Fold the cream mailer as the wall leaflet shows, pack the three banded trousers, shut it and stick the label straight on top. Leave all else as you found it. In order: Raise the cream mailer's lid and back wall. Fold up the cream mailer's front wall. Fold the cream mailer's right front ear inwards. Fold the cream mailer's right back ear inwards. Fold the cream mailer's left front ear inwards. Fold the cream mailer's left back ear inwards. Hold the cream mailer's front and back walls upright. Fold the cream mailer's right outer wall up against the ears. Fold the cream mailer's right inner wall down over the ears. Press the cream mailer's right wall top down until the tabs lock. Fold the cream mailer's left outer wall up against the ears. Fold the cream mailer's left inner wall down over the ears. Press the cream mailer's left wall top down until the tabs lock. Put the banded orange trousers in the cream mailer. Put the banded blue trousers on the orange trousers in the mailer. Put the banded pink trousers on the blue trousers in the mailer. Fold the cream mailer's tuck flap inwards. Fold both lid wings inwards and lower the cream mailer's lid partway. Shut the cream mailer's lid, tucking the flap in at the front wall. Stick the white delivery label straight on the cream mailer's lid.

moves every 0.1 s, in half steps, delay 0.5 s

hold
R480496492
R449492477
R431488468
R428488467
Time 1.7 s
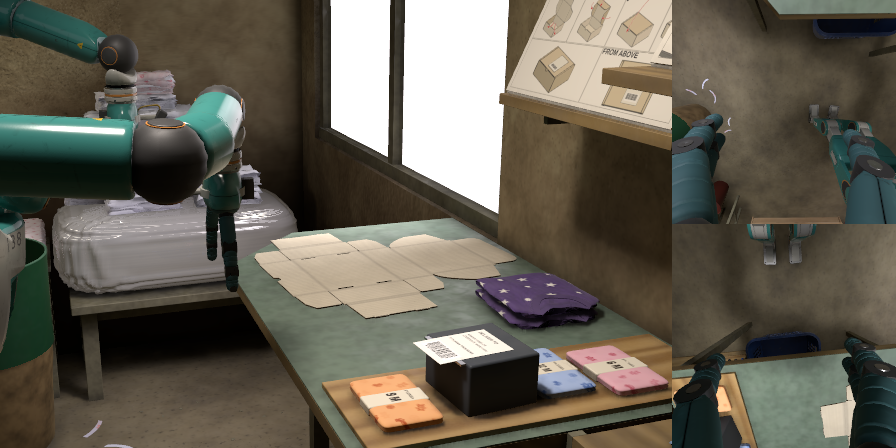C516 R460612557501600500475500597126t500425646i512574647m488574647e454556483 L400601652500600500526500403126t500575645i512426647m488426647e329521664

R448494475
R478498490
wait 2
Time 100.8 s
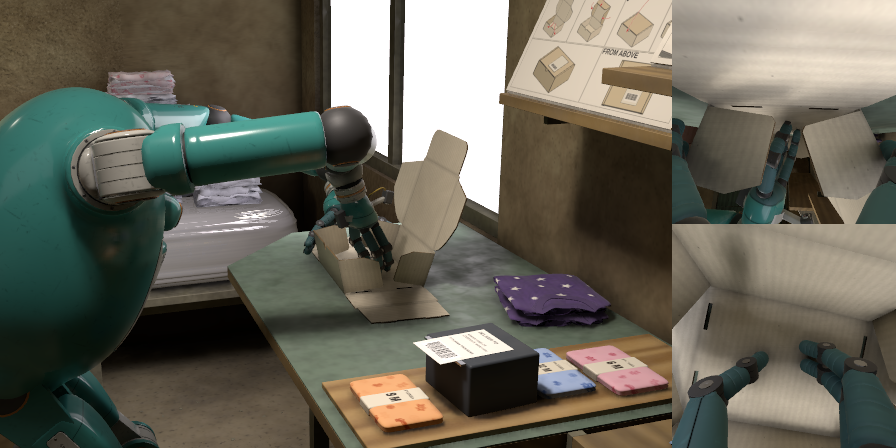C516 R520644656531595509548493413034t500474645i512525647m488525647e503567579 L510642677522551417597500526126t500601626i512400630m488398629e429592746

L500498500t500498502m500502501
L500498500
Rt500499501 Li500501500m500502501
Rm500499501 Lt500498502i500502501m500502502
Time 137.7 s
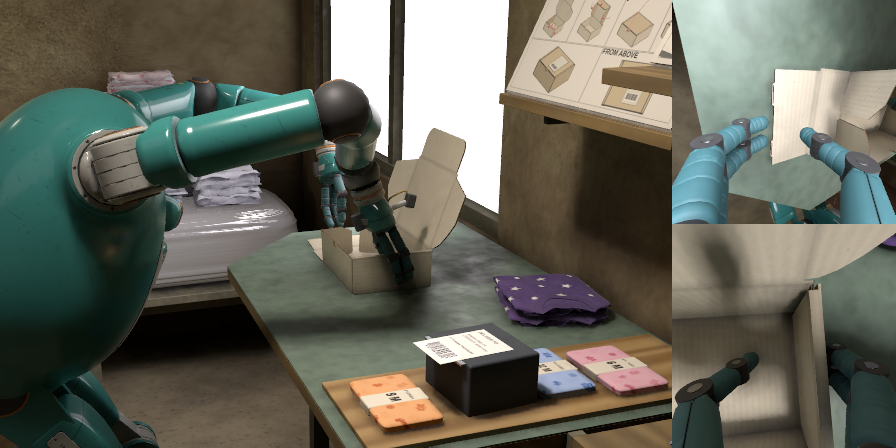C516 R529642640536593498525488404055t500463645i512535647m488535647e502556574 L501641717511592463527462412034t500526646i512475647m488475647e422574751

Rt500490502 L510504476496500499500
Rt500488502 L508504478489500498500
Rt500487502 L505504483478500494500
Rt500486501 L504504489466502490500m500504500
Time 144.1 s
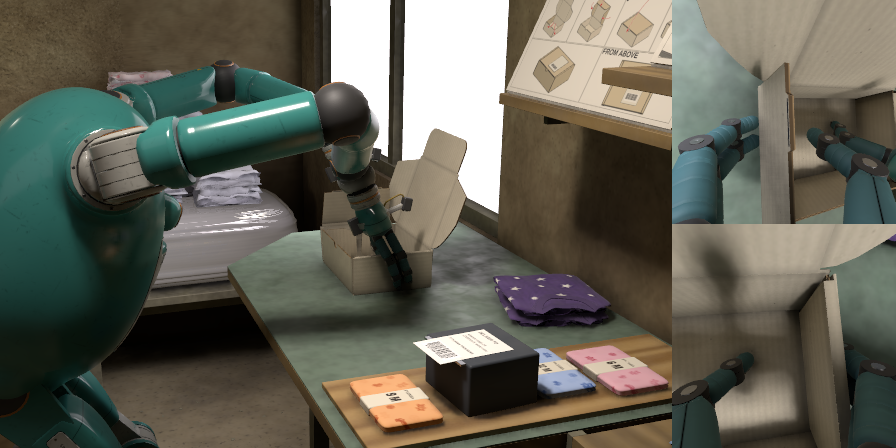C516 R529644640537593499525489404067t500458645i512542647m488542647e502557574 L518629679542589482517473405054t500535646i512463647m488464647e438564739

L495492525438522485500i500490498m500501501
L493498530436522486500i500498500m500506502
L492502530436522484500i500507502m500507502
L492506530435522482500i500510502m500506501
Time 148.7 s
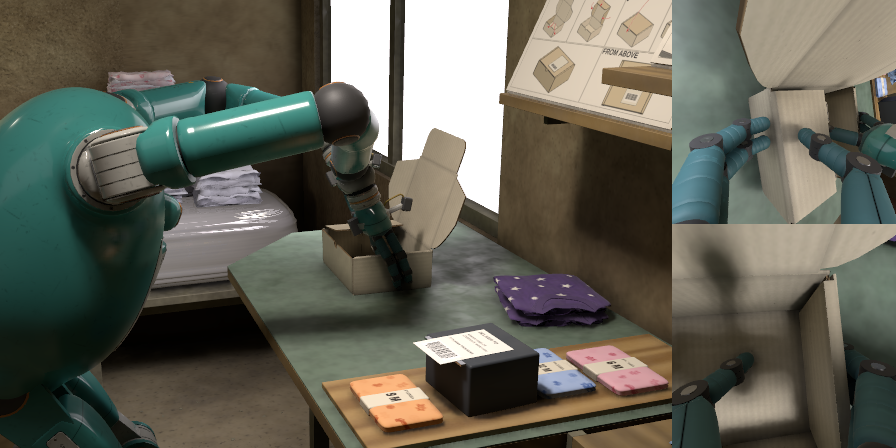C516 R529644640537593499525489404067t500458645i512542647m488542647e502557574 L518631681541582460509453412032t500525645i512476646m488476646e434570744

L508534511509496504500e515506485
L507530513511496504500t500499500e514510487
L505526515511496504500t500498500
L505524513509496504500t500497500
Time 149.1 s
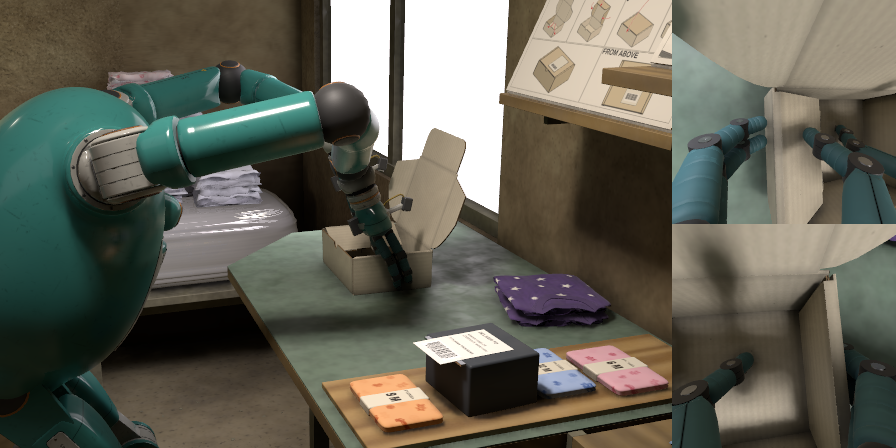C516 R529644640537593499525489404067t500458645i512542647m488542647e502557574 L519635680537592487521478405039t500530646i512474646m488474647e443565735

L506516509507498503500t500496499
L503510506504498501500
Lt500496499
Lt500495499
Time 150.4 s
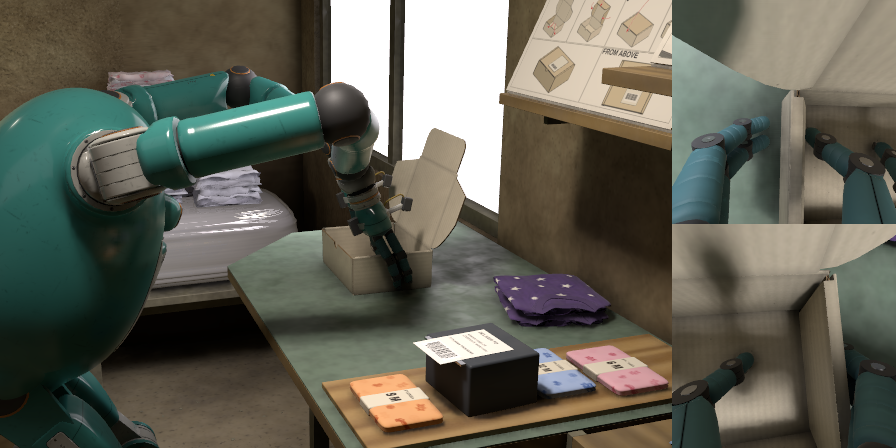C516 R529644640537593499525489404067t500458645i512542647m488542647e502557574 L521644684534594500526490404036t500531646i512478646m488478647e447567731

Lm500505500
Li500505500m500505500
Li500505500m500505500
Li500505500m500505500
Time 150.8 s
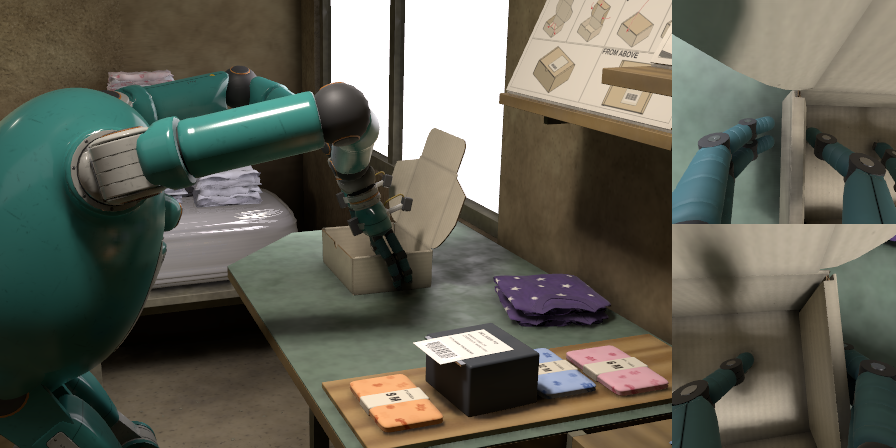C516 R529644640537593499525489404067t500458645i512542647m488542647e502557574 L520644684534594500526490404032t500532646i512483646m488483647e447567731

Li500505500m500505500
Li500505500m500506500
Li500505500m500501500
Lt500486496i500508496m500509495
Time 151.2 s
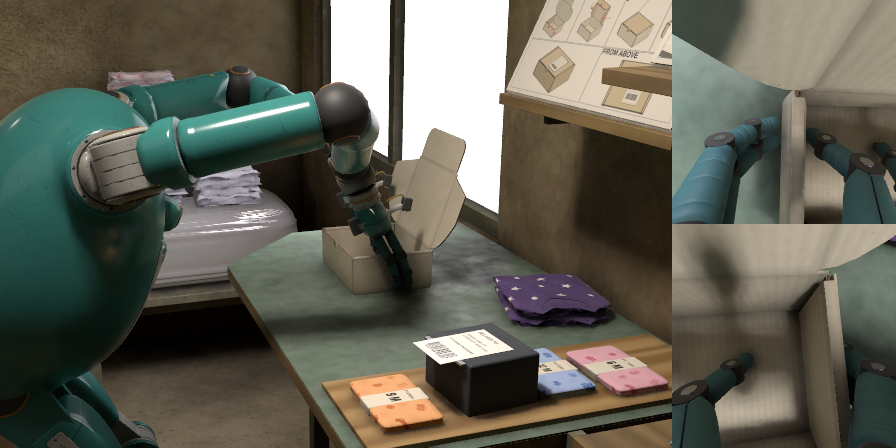C516 R529644640537593499525489404067t500458645i512542647m488542647e502557574 L520644684534594500526490404026t500532646i512488647m488489647e447567731

Lt500472490i500516491m500518490
Lt500461483i500524485m500526485
hold
Lt500465484i500524486m500526485
Lt500473487i500525485m500527484
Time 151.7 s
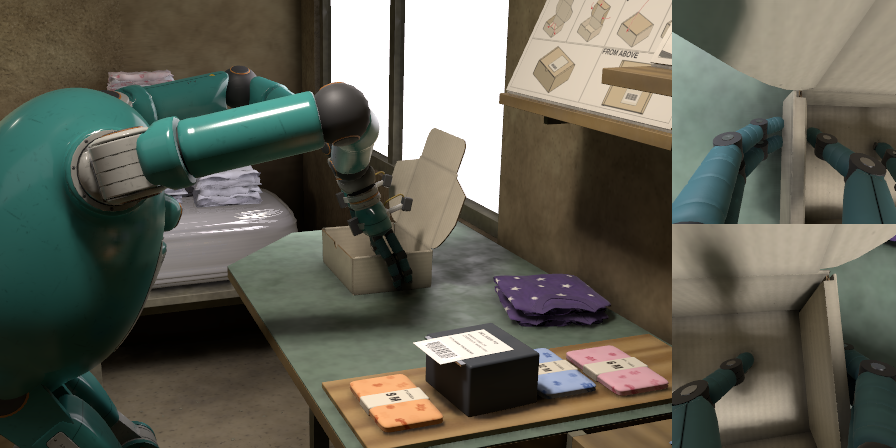C516 R529644640537593499525489404067t500458645i512542647m488542647e502557574 L520644684534594500526491404023t500532646i512493647m488493647e447567731

Lt500477489i500525486m500527484
hold
hold
hold
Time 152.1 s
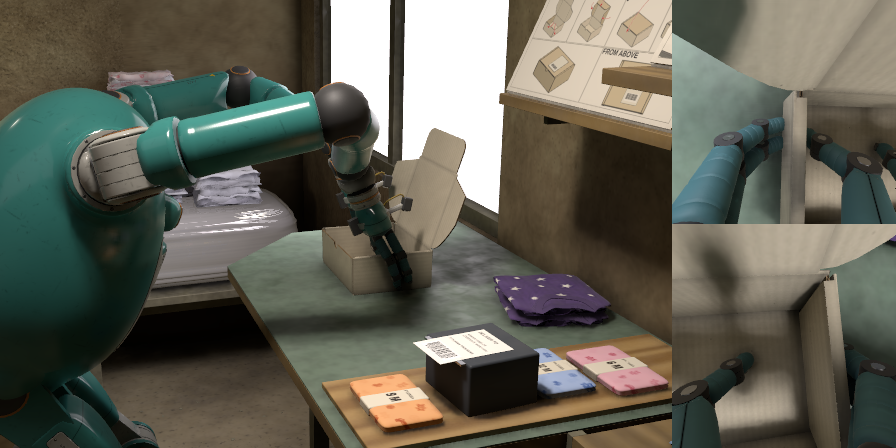C516 R529644640537593499525489404067t500458645i512542647m488542647e502557574 L520644685534594500526491404003t500517642i512497644m488497645e447567731

R494490489494500503500
R490454478499500504500e491464475 Le500502500
R488410480504498501500t500499500i500503500m500503500
R477392486511496504500t500504500i500499500m500501500 Lt500474487i500523485m500524484
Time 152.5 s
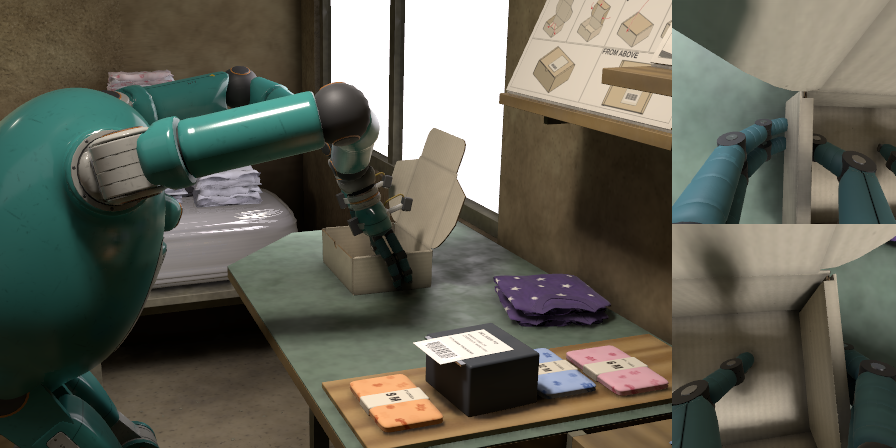C516 R529644640537593499525489404067t500458645i512542647m488542647e502557574 L520644685534594501526491404003t500518643i512498645m488498645e447567731

R465404501524490510500t500505500i500496500m500496500
R459428518538486515500t500503500i500497500m500496500
R461454532540486517500t500505500i500495500m500495500
R467474539538486515500t500509500i500491500m500492500e496512458
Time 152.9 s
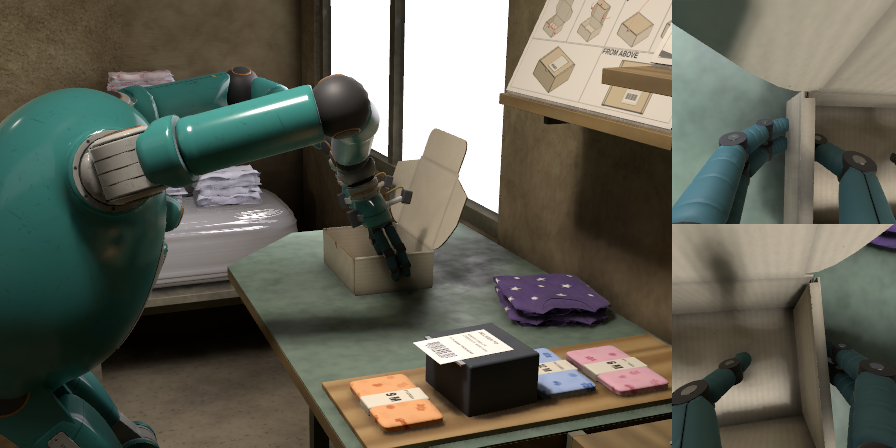C516 R527634637536593501525491404069t500455646i512541647m488540647e501551568 L521644684534594500526491404003t500519643i512499645m488499645e447567731

R469488543533488514500t500511500i500490500m500495500e499514476
R471496542529490511500t500512500m500492500
R473502538525490505500t500506500m500496500
R475506531523492504500t500509498i500492499m500491499
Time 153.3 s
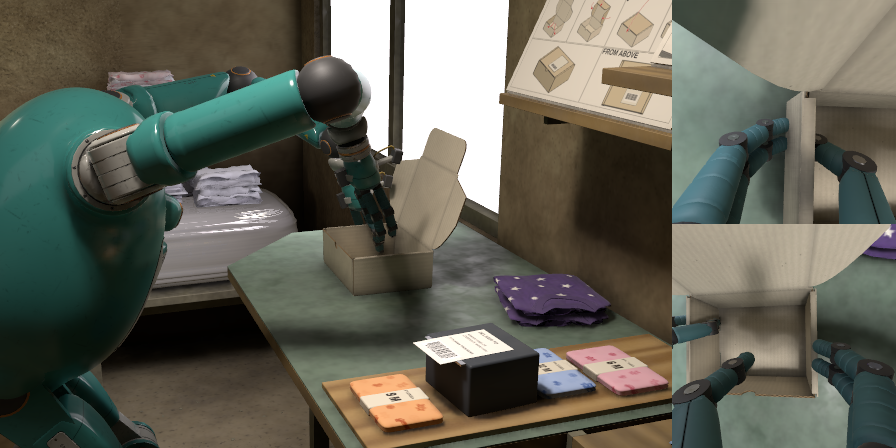C516 R519617641526593526533517407062t500459646i512539647m488538647e498546553 L521644684534594500526491404003t500519643i512499645m488499645e447567731

R479508527521494502500t500504500i500497500m500497500
R481508526518494499500t500509500i500490500m500490500
R481512528518494497500t500510500i500489500m500489500
R479516537518494497500t500505500i500495500m500495500
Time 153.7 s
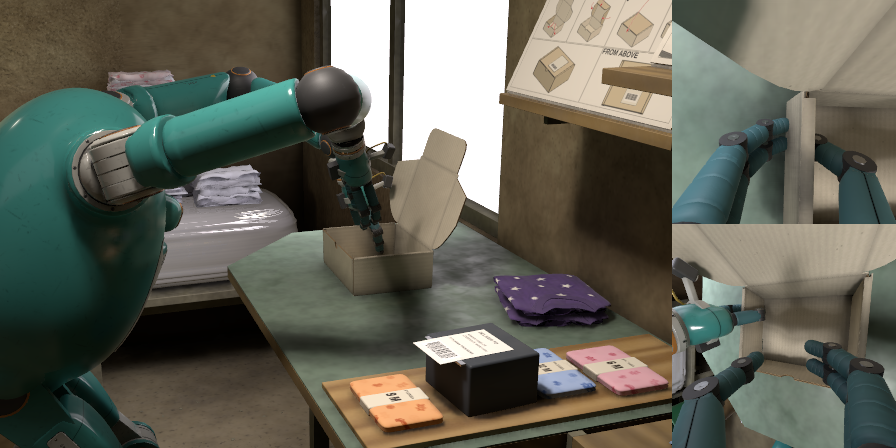C516 R512615650516586548539539417041t500472646i512529647m488530647e498550550 L521644684534594500526491404003t500519643i512499645m488499645e447567731

R473520560514496499500t500505500i500495500m500495500e515518546
R469524581508498500500t500504500i500495500m500495500
R473524581504498499500
R478520565t500504500i500495500m500495500
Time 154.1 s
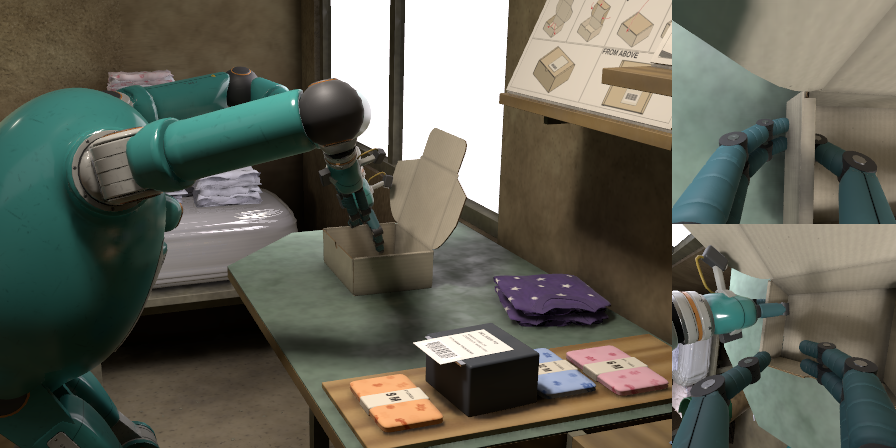C516 R508617657514578561543550425023t500481645i512520647m488521647e499554549 L521644684534594500526491404003t500519643i512499645m488499645e447567731

R489510537t500504500i500495500m500495500
Rt500504500i500495500m500495500
R500500500t500504500i500495500m500495500
Rt500504500i500495500m500495500
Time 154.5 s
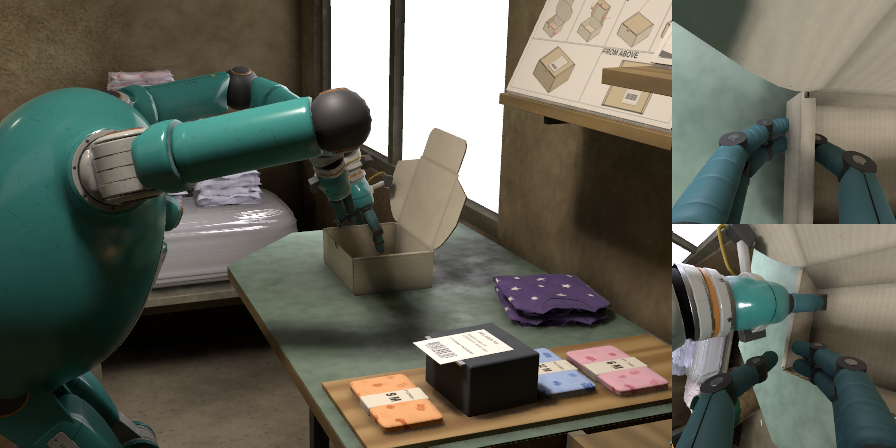C516 R501621672512574566545555430012t500486645i512514647m488515647e503559562 L521644684534594500526491404003t500519643i512499645m488499645e447567731

R502502500t500504500i500495500m500495500
R507512505498500509500t500504499i500496499m500497499
R514522508495500515500t500514493i500489495m500489495
R515526503495500515500t500524485i500480489m500480489
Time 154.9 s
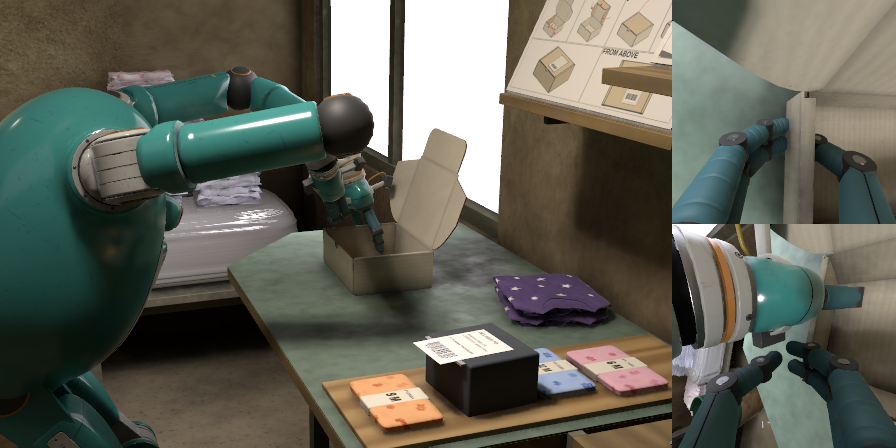C516 R500623677513574566546555430002t500491645i512509647m488510647e503560567 L521644684534594500526491404003t500519643i512499645m488499645e447567731

R514524497496500513500t500526482i500478487m500478488e502510500 Lt500480492i500518489m500519489
R509526492t500519488i500484491m500485492e502510498 Lt500493498i500506497m500507497
R508532488t500512493i500490495m500493497e502512498 Lt500501500i500499500m500499500
R504534489t500504498i500496498m500503502 Lt500502500i500498500m500498500
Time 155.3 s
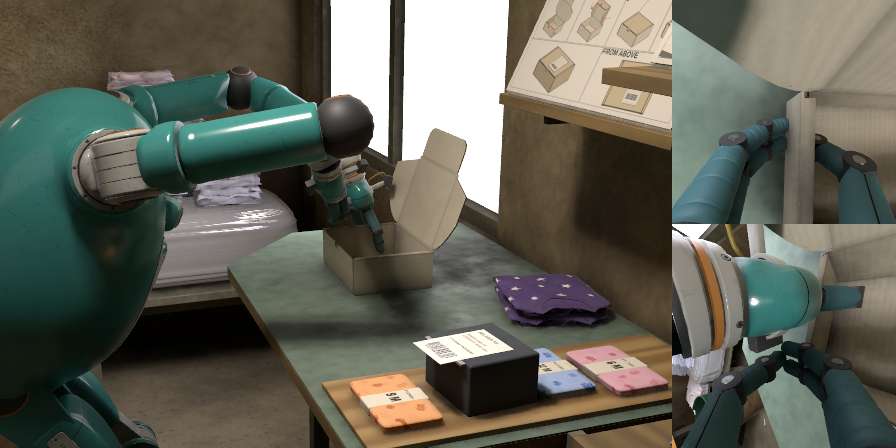C516 R501625678508575565542556429000t500496644i512504646m488505646e503562569 L521644684534594500526491404003t500519643i512499645m488499645e447567731

R504540489t500498501i500501501m500509505 Lt500499499i500501499m500500499
R504542489t500505497i500496498m500506502 Lt500500499i500500499m500500499
R502544489t500502500i500500501m500509504 Lt500506500i500493500m500493500
Rt500501500i500502501m500511505 Lt500516501i500476500m500477500
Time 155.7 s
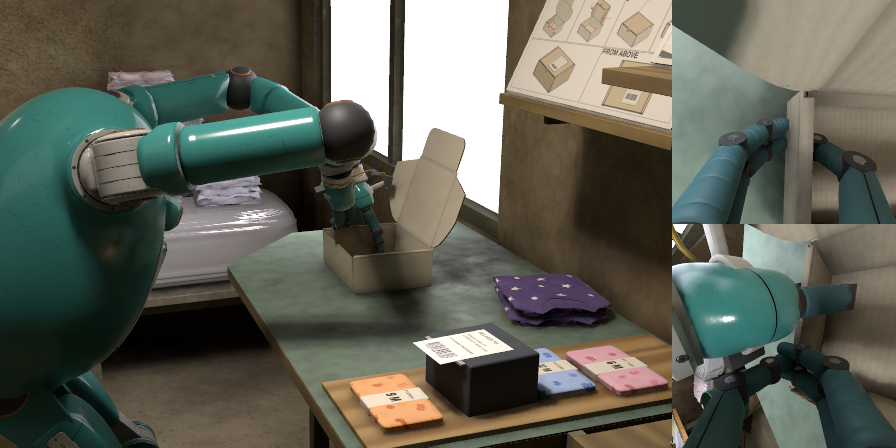C516 R503629677504576565539558429000t500500642i512501645m488494641e504563568 L521644684534594500526491404006t500521644i512498645m488498646e447567731

Rt500501501 Li500475501m500476501
Rt500502500 Lt500507501i500483501m500483501
Rt500503501 Lt500499501i500493501
R501546494 Lt500495501
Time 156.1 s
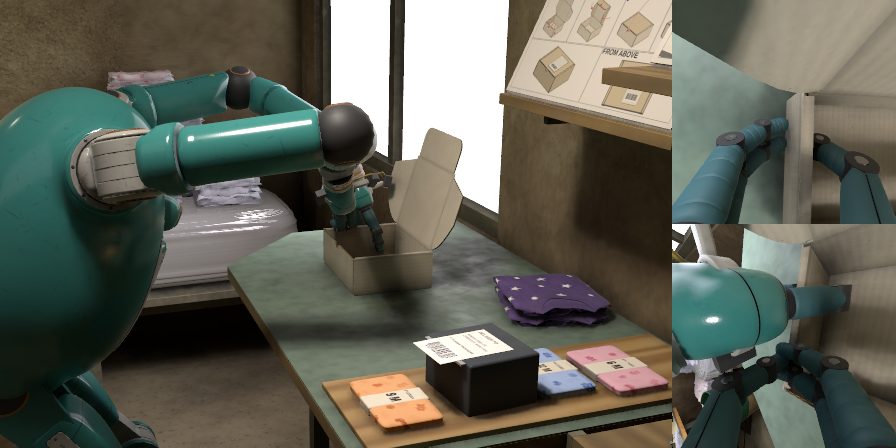C516 R504629676504575566540559430000t500497642i512499644m488491640e504564567 L520644684534594500526491404010t500523643i512496645m488495645e447567731

R500550492 Lt500494500
R502554491t500503500 Lt500495500
R502556489t500504499i500502501m500512505
Ri500502501m500511505
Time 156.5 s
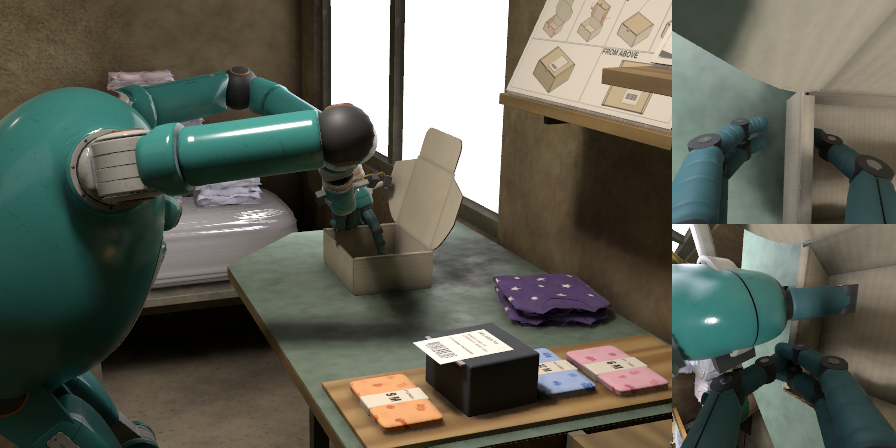C516 R504630676504575566540559430000t500496643i512499643m488491640e504564567 L520644684534594500526491404044t500535645i512474646m488474646e447567731

Rt500506498i500502501
Ri500502501
hold
hold
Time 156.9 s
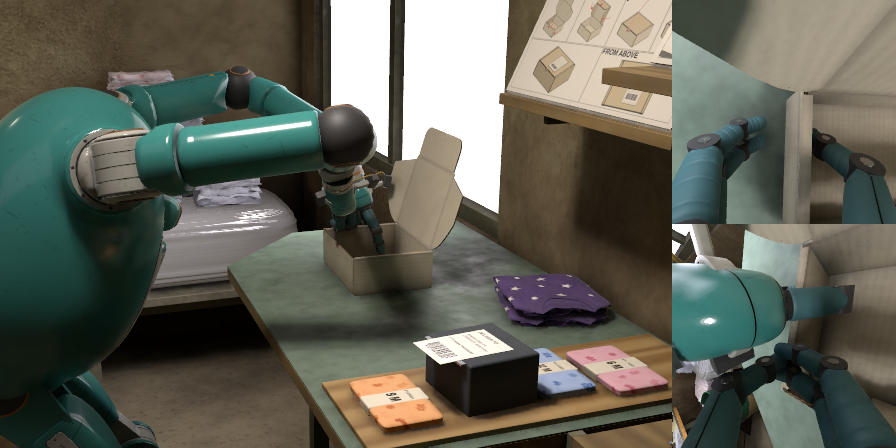C516 R504630676505575566540559430000t500495644i512498643m488489639e504565567 L520644684534594500526491404039t500529645i512473646m488473646e447567731

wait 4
R496502499494502499500
R489456504495502495500
R487436505502500487500t500503500i500501501m500510505e491454498 L504500501
R488440490505500485500t500502500i500498499m500505503
R504460458t500502499i500496498m500504502
R525474428500500502500t500502499i500495498
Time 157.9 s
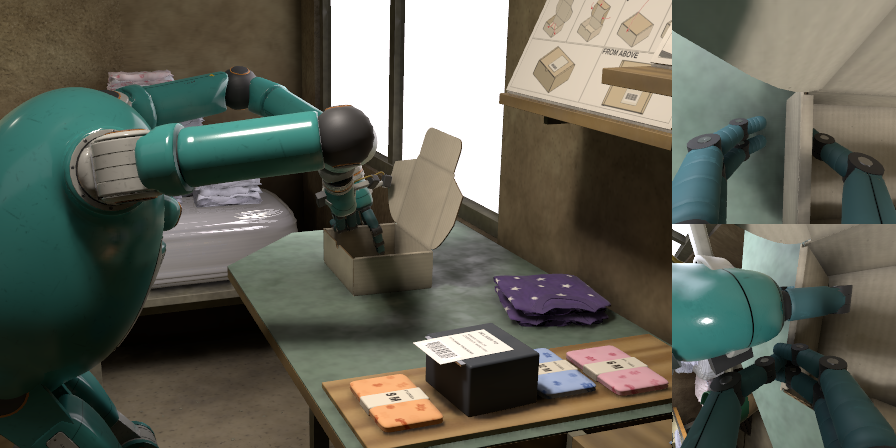C516 R503629676505576565540558429000t500497643i512500644m488492640e504564567 L520644684534594500526491404038t500528645i512473646m488473646e447567731

R534480404499498506500t500503499m500503502
R536484389497500505500e471490393
R530490382489504504500t500499500i500498499m500506502e465488405
R526496383478506502500t500495501i500502500m500509503e465486421
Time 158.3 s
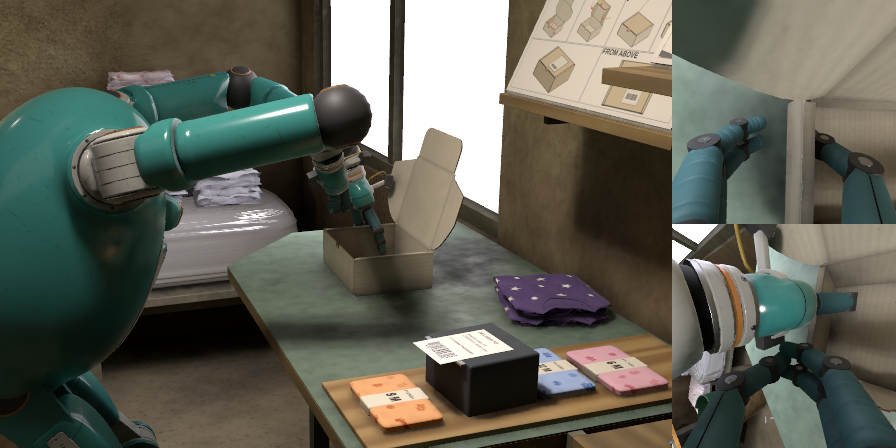C516 R502617673511574566544556429000t500499643i512503646m488497643e502556562 L521644684534594500526490404038t500528645i512473646m488473646e447567731

R522500384465508499500t500482502i500514501m500520504e467478445
R517498389455510497500t500490503i500506501m500513505e474470468
R513500398448512496500t500482503i500512501m500522505e484472491
R509500409448514492500t500487503i500503500m500519506e491470506
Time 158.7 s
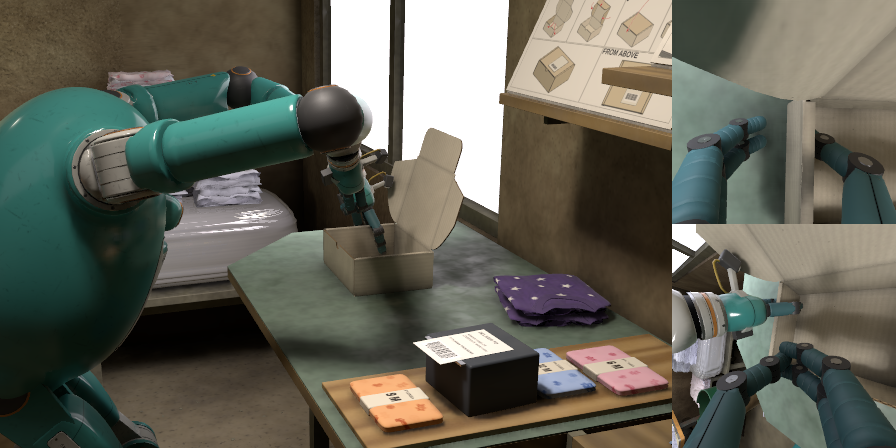C516 R510613649510577563541555427000t500500643i512503646m488497643e496554540 L521644684534594500526491404038t500528645i512473646m488473646e447567731

R507502421449514491500t500479503i500511500m500527506e497472515
R506498436458512492500t500480501i500517500m500522502
R503500463473508497500t500476501i500523500m500525501
Rt500481500i500519500m500519500
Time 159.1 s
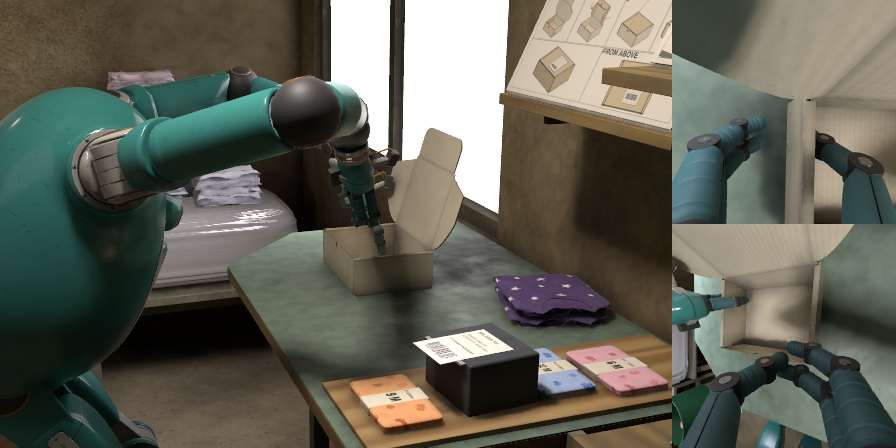C516 R514613624515592536536529411000t500496642i512512647m488498641e490549531 L521644684534594500526491404038t500528645i512473646m488473646e447567731

Rt500489500
hold
R500500500500500498500t500499500
Rt500501500m500500499
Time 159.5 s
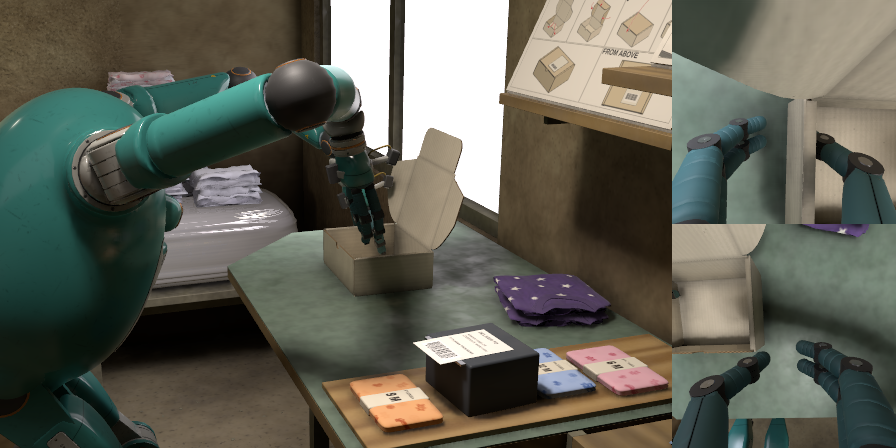C516 R515613610521597508529501404043t500469646i512528647m488529647e489544533 L521644684534594500526491404038t500528645i512473646m488473646e447567731

Rm500499500 L493486495500502498500t500501500i500499500m500499500
L485460485498502492500
L474434483496502489500
L461418489492504491500e459450530
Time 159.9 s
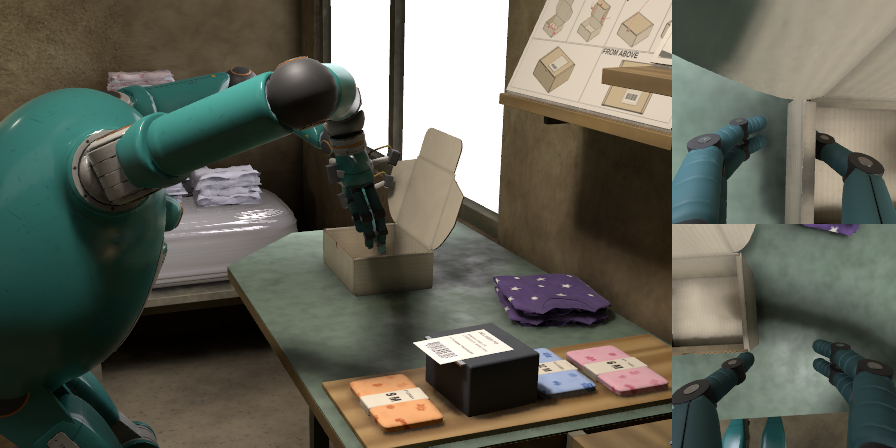C516 R515613610522597506528500404065t500458646i512540647m488541647e490544534 L521644684534594500526491404038t500528645i512473646m488473646e447567731

L449414500487504496500
L439420510480500500500
L437434520471490506500t500498500i500501500m500502500
R500500502 L439446530462478513500t500494499i500504499m500505499
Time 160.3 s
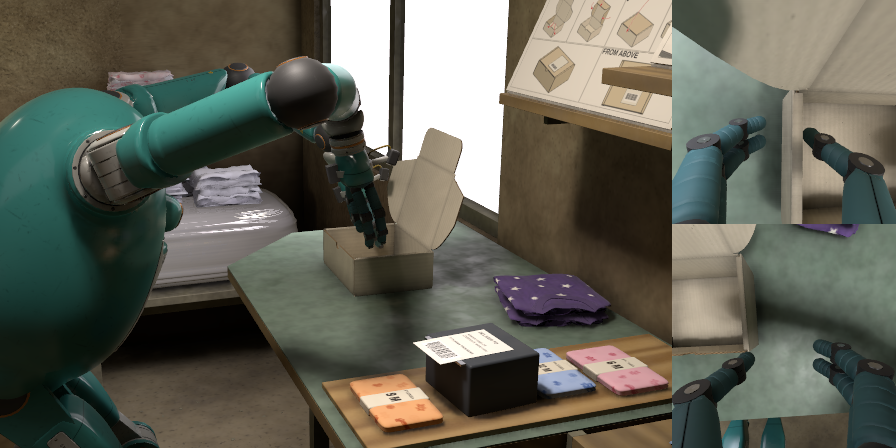C516 R515613609522597506528500404064t500459646i512540647m488540647e490544534 L518636682539592498524488404040t500529645i512472646m488472646e444563734

L446462537457470518500t500498500i500502500m500502500
L454474537455466523500t500492498i500507499m500506499
L460482538458464524500t500501501i500500501m500499501
L462486538460462524500
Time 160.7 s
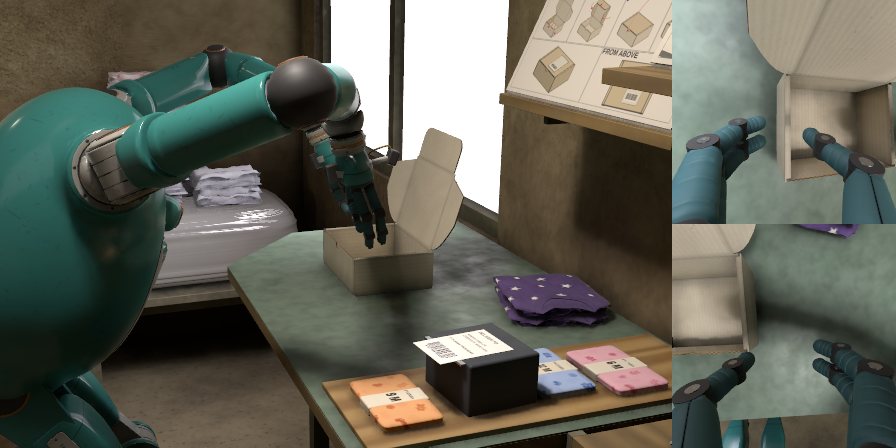C516 R515613610522597506528500404064t500459646i512540647m488540647e490544534 L505619683540590485526473407040t500529645i512472646m488472646e429555744

L465492539460462524500t500503501i500498501m500498501
L467496539460464524500
L475500529469474520500
L490500514485488509500
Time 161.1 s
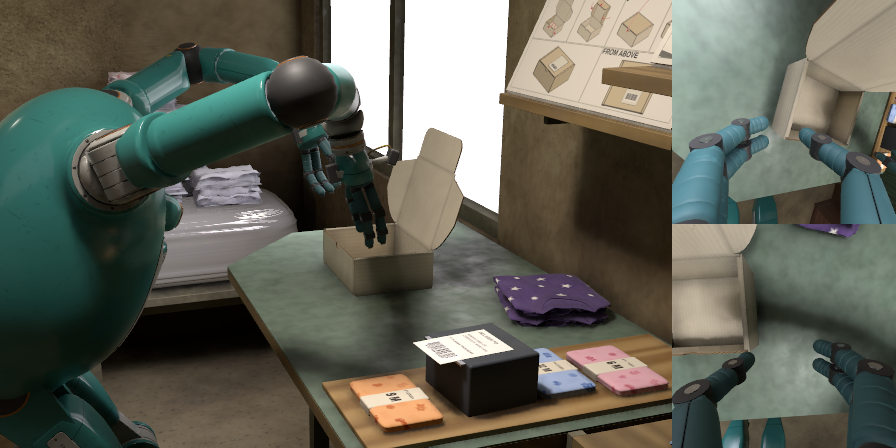C516 R515613610522597506528500404064t500459646i512540647m488540647e490544534 L495612690533588465552453429029t500523644i512477646m488477646e413556752

L498500502
hold
hold
hold
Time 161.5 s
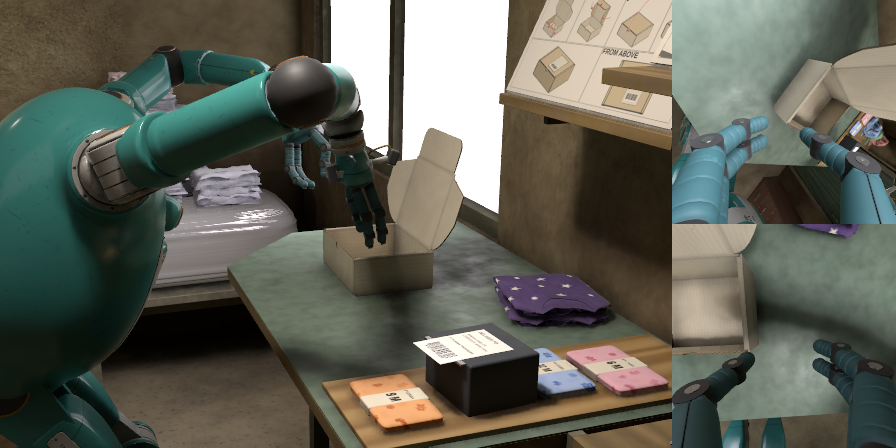C516 R515613610522597506528500404064t500459646i512540647m488540647e490544534 L487610698530581450576448460034t500526645i512475647m488475647e401558756

hold
L498500498
hold
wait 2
B500499499
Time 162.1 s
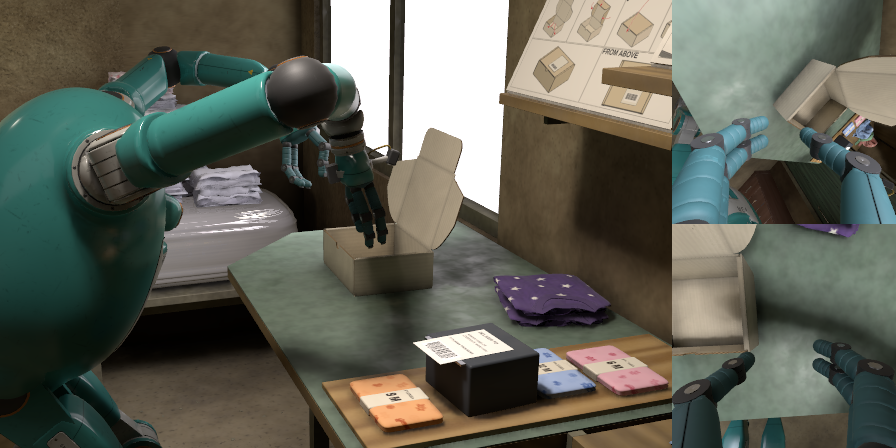C516 R515613610522597506528500404064t500459646i512540647m488540647e490544534 L487610698530581449576448462034t500526645i512475647m488475647e401558756

B501494495
B502487490
B503480484
B503474479
B504470476
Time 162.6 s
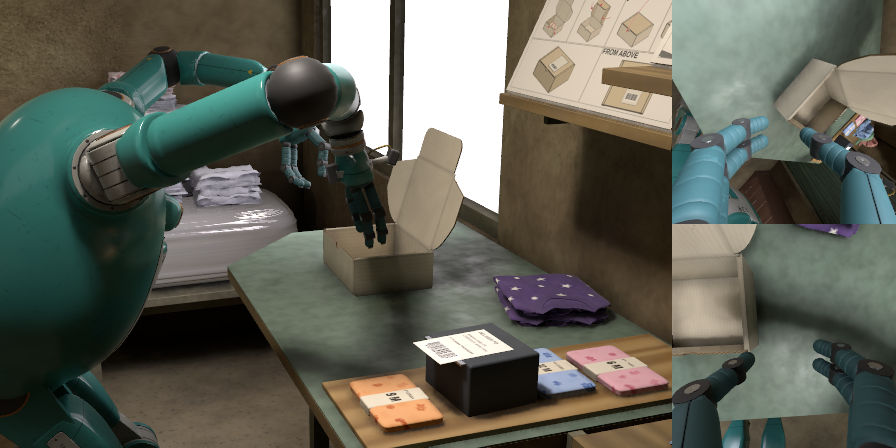C516 R515613610522597506528500404064t500459646i512540647m488540647e490544534 L487610698530581449576448462034t500526645i512475647m488475647e401558756

B504468474
B504468473
B504468473
B504470476
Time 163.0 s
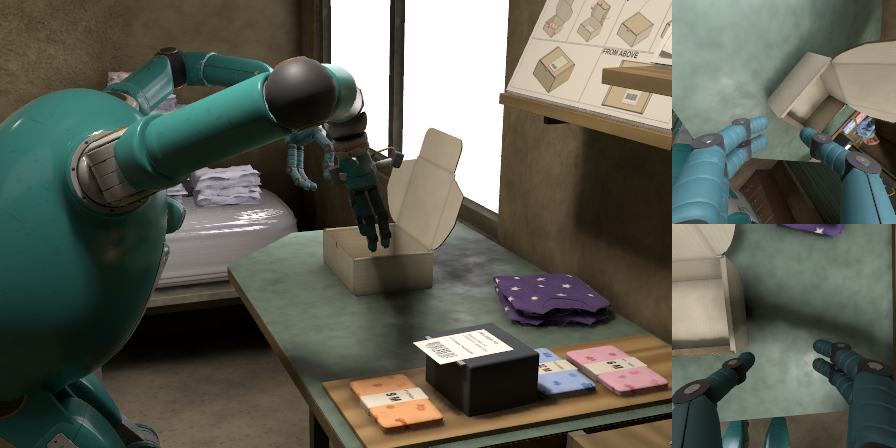C516 R517613599522597505525500403064t500459646i512540647m488540647e489544522 L493610688528581448575448459034t500526645i512475647m488475647e410558748

B503475479
B502480484
B502487489
B501494495
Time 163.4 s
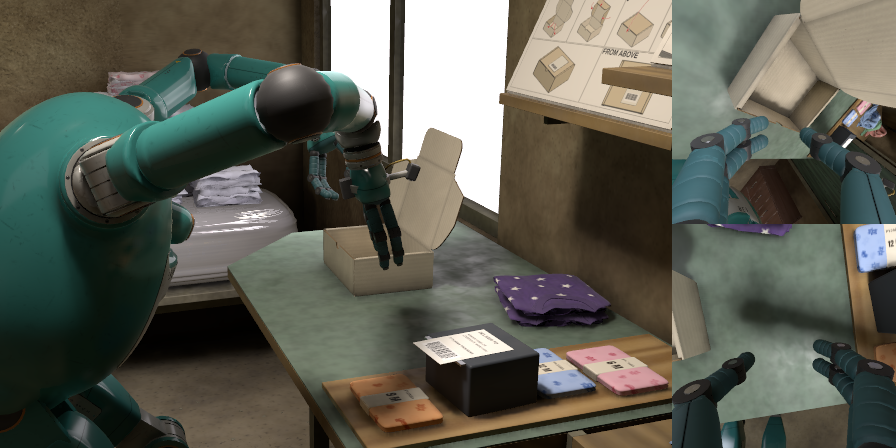C516 R522614575523597504517500401064t500459646i512540647m488540647e487544500 L504610666523581446571448453034t500526645i512475647m488475647e427558733

hold
hold
hold
hold
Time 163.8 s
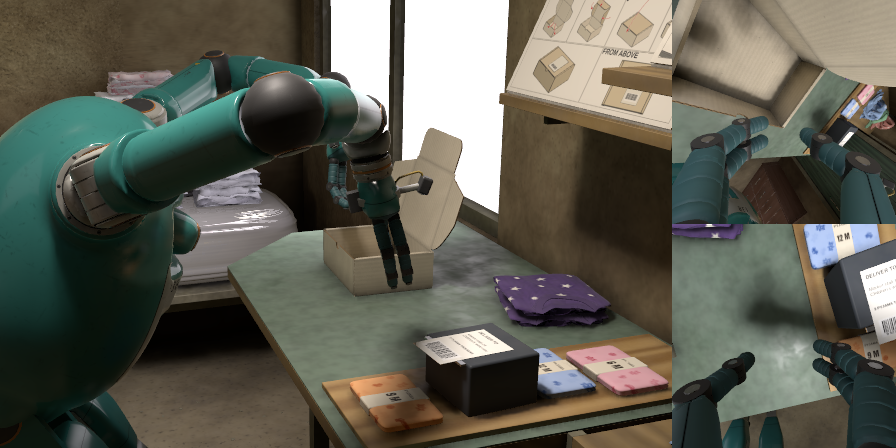C516 R523614558523597503511500401064t500459646i512540647m488540647e485544487 L511610649520581445569448449034t500526645i512475647m488475647e437558722

hold
Rt500494500i500506500m500506500
Rt500476499i500524499m500524499
Rt500455492i500543493m500543493
